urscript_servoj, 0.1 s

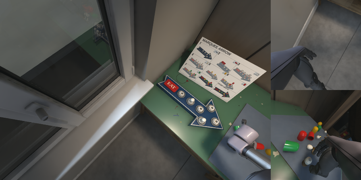R joints -52 49 96 21 -74 155, 34 -618 883, 0 0 -100, -71 -71 0, 36, tips 15 21 124, 23 72 125, 5 72 125, -11 40 66, -27 38 60. L joints -34 0 51 6 -32 0, -168 256 660, -79 -9 -61, -61 -3 79, 96, tips 15 12 123, 26 -105 124, 5 -106 125, -16 -106 122, -40 -102 103. Torso joints 646. Base. Camera 214 -15 1733, 35 -10 -93, -27 -96 0
servoj([-0.9122, 0.8512, 1.6838, 0.3598, -1.2921, 2.6995]) # right
rq_move(159) # right
set_thumb([0.015, 0.021, 0.124]) # right
set_index([0.023, 0.072, 0.125]) # right
set_middle([0.005, 0.072, 0.125]) # right
set_ring([-0.011, 0.040, 0.066]) # right
set_little([-0.027, 0.038, 0.060]) # right
servoj([-0.6017, 0.0011, 0.8849, 0.1058, -0.5543, -0.0056]) # left
rq_move(0) # left
set_thumb([0.015, 0.012, 0.123]) # left
set_index([0.026, -0.105, 0.124]) # left
set_middle([0.005, -0.106, 0.125]) # left
set_ring([-0.016, -0.106, 0.122]) # left
set_little([-0.040, -0.102, 0.103]) # left
set_torso([0.646])
set_base([0.000, 0.000, 0.0000])

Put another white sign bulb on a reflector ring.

servoj([-0.8428, 0.7943, 1.6128, 0.3245, -1.2883, 2.6376]) # right
set_thumb([0.014, 0.021, 0.124]) # right
set_ring([-0.012, 0.040, 0.065]) # right
set_little([-0.027, 0.038, 0.059]) # right
set_base([0.000, 0.000, -0.0001])
